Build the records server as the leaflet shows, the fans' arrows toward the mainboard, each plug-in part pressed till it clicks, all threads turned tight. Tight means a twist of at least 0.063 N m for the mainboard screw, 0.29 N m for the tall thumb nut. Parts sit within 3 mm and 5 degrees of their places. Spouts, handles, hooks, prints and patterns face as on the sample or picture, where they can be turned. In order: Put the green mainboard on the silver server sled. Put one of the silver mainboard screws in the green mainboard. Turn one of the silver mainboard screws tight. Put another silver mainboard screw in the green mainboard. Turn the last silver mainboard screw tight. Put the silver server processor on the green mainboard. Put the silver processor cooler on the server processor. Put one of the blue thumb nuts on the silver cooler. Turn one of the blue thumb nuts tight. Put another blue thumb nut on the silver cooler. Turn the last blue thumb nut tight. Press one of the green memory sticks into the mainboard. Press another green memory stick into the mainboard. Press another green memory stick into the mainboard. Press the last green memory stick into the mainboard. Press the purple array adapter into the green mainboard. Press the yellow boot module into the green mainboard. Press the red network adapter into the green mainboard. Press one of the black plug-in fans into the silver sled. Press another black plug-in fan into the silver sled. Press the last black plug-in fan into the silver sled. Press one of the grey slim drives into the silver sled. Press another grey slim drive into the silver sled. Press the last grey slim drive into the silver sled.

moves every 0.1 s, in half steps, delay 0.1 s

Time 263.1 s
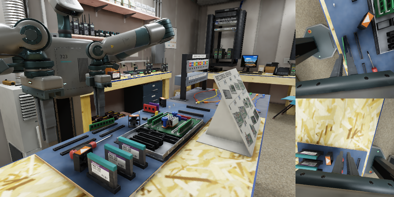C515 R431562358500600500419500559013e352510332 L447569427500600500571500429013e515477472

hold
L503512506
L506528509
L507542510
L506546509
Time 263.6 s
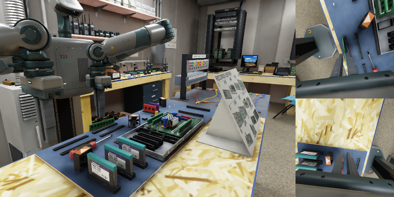C515 R431562358500600500419500559013e352510332 L448571428500600500571500429013e516479472

L503544506e504528493
L500536503e500520492
L500522503
hold
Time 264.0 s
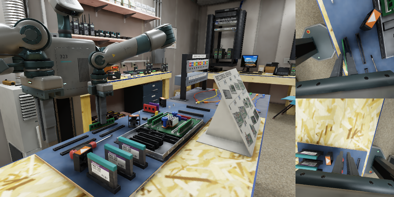C515 R431562358500600500419500559013e352510332 L448578429500600500571500429013e516483471

L500502503
hold
hold
hold
L500498503500502500487
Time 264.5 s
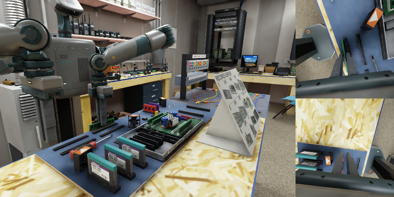C515 R431562358500600500419500559013e352510332 L448580429500600500571500429013e516484471

hold
hold
hold
hold
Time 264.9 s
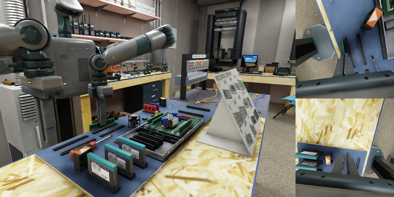C515 R431562358500600500419500559013e352510332 L448580429500600500570500429003e516484471

hold
L499488501
L499472501500498500500
L507440501
L521406499500496500500
L552396496500496500500
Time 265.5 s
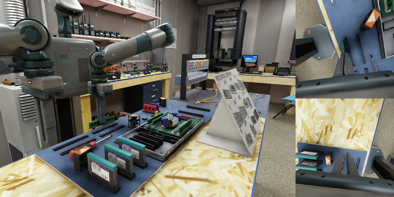C515 R431562358500600500419500559013e352510332 L448576428500600500571500429003e516481472

L592412491500494500500
L627444487500494500500
L649472483500492500500e549508587
L656490482499492499500e543516578
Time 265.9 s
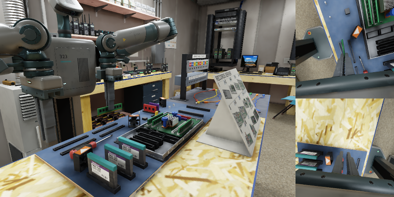C515 R431562358500600500419500559013e352510332 L462561427499600500573501431003e522475484

L657498483500492497500e536518568
L657498483500492497500
L659498482500492497500
L660500483499492499500
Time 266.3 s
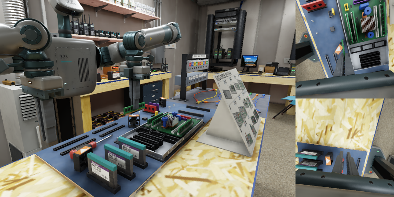C515 R431562358500600500419500559013e352510332 L488560423499600500576501435003e528477497

L660500483499494499500e517526528
L657508483499494499500e513526516
L647520482500494497500
L619534487500494497500
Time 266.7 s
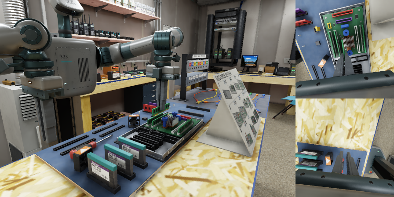C515 R431562358500600500419500559013e352510332 L519560420498600500579501438003e532483503

L578544491499494496500
L538540496
L513524499
L501508501499498499500
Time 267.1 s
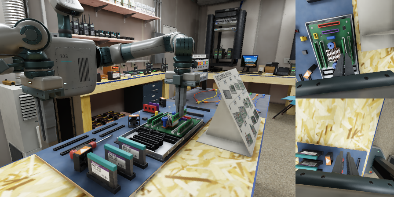C515 R431562358500600500419500559013e352510332 L532566418499600500581501441003e533488503

hold
hold
hold
L499514501
L499528501
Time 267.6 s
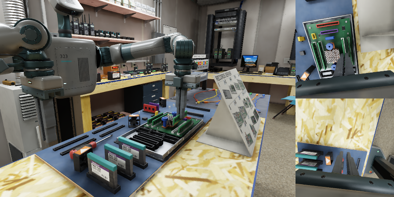C515 R431562358500600500419500559013e352510332 L532568418500600500581500441003e533489503

L499538504
L500538503e500518492
L499536504
L499532501
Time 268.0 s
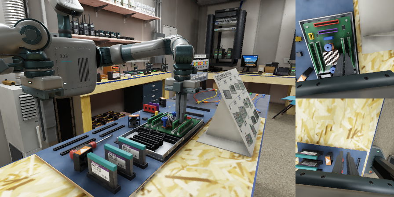C515 R431562358500600500419500559013e352510332 L532573418500600500581500442003e534492503

L499530501
L499538501
L499538501
hold
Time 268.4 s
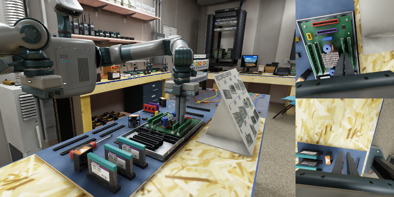C515 R431561358500600500419500559013e352510332 L532575418501600499581499442003e534492502

hold
hold
hold
L499518501
L499506501
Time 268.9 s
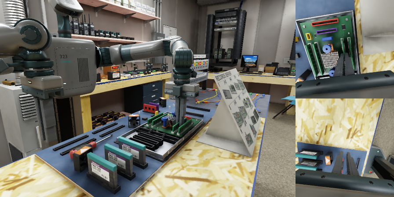C515 R431562358500600500419500559013e352511332 L532576418501600500581499442003e534493502

L499502501
L499498501
L499496501
hold
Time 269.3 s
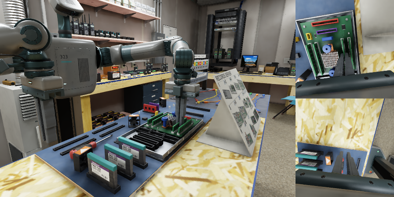C515 R431562358500600500419500559013e352511332 L532576418500600500581500442003e534493502

hold
L499498501500500500510
hold
hold
L500496503
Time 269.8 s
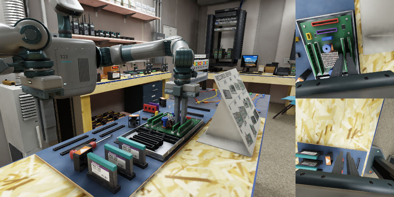C515 R431562358500600500419500559013e352510332 L532576418500600500581500442013e534493502

L500484503
L500466503
L499432504500504500500e494464503
L494410514500508500500
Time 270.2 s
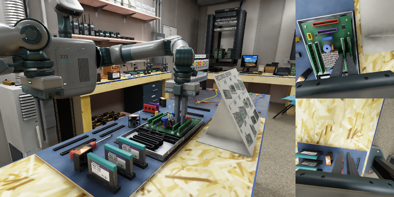C515 R431562358500600500419500559013e352510332 L532573418500600500581500441013e533490503

L481416549500524500500
L467444589500542500500
L456474621500558500500e519488608
L453492635500568500500e517496618
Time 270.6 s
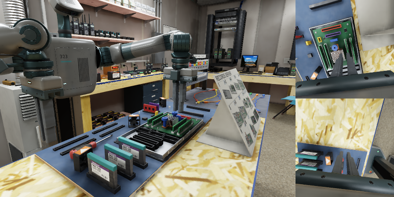C515 R431562358500600500419500559013e352510332 L529560427500600500571500429013e535484515

L451500638501576501500e514504620
L451504638501582501500e510514622
L449504637501586501500e504518619
L449504637501588501500e499520622
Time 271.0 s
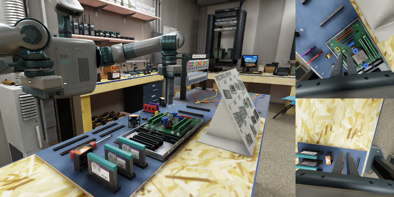C515 R431562358500600500419500559013e352510332 L522560447501600499539499408013e537484531

L448504638501588501500e492520620
L451506638501586501500e485522619
L451508632501582501500
L455512620501576501500
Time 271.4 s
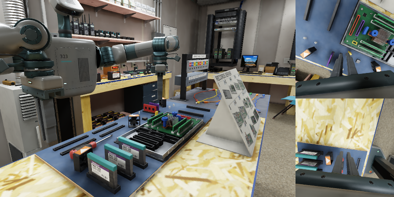C515 R431562358500600500419500559013e352510332 L513561470501600499489499401013e535487552

L465518593503568500500
L477524559503558500500
L487518530501540501500
L494510511
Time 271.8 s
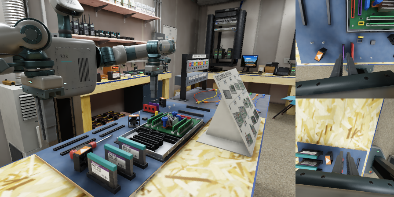C515 R431562358500600500419500559013e352510332 L507564487501600499449500414013e532492568

hold
hold
R499498501
hold
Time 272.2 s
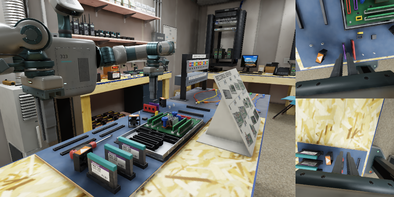C515 R431562358500600500419500559013e352510332 L506565488500600500442499419013e532493570

L500506500
L503522497
L506538497
L506548497
L504546499e504518490
